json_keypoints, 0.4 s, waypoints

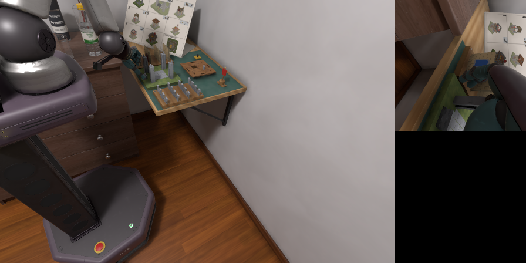R 394 170 840, 54 -10 -84, 19 98 1, 96, tips 16 -12 123, 24 105 124, 6 106 125, -10 40 66, -21 39 59. Base. Camera 68 -573 1293, 48 49 -73, 77 -63 9
{"arm": {"points": [329.6, 181.5, 940.6, 383.0, 113.1, 839.5, 405.0, 227.0, 840.6], "thumb": [15.6, -11.6, 123.0], "index": [24.1, 105.1, 124.0], "middle": [6.1, 106.0, 125.0], "ring": [-9.6, 40.3, 66.0], "little": [-21.4, 39.2, 59.3]}, "base": [0.0, 0.0, 0.000]}

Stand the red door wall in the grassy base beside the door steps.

{"arm": {"points": [342.8, 194.2, 996.4, 389.7, 140.9, 892.3, 411.7, 214.8, 892.9], "thumb": [14.9, 14.1, 124.2], "index": [24.1, 79.5, 125.0], "middle": [6.1, 84.3, 125.0], "little": [-21.2, 39.2, 59.5]}, "base": [-0.1, -0.1, 0.000]}
